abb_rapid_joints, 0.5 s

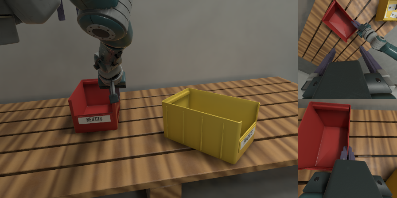R joints 54 -5 -99 42 -139 21 -142, 449 96 220, 50 46 -73, 65 -76 -3, 3. L joints 87 35 -67 95 90 -111 60, 356 149 497, 0 0 -100, 0 -100 0, 80. Torso joints 25. Camera -76 -444 501, 74 56 -37, 58 -81 -5
T_ROB_R: MoveAbsJ [54.0,-5.5,-99.3,41.6,-139.4,20.7,-141.9], vmax, fine, tool0;
T_ROB_R: g_MoveTo 2.9;
T_ROB_L: MoveAbsJ [87.3,34.6,-67.3,95.3,89.8,-111.2,60.3], vmax, fine, tool0;
T_ROB_L: g_MoveTo 80.0;
Set_torso [24.7];

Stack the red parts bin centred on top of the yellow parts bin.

T_ROB_R: MoveAbsJ [56.6,-0.3,-97.6,52.5,-142.9,26.5,-137.9], vmax, fine, tool0;
T_ROB_R: g_MoveTo 0.0;
T_ROB_L: MoveAbsJ [87.4,34.4,-67.4,95.0,89.7,-111.2,60.1], vmax, fine, tool0;
